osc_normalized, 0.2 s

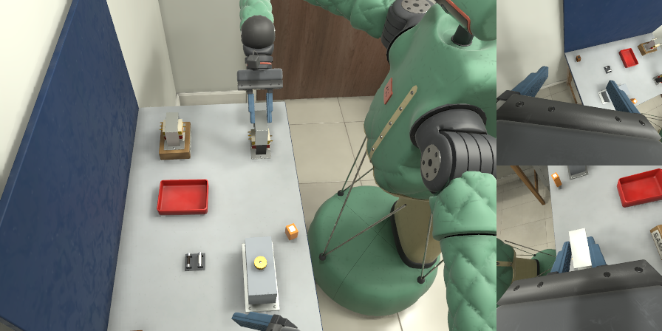R 490 48 107, -5 71 -70, 100 8 0, 31. L 545 658 309, 65 -31 -69, -42 -91 0, 110. Camera 510 755 852, 1 -60 -80, -100 -2 0

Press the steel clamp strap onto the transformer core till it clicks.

[0.000, -0.001, -0.027, 0.000, 0.000, 0.000, 0.65, 0.000, 0.000, 0.000, 0.000, 0.000, 0.000, -1.00]
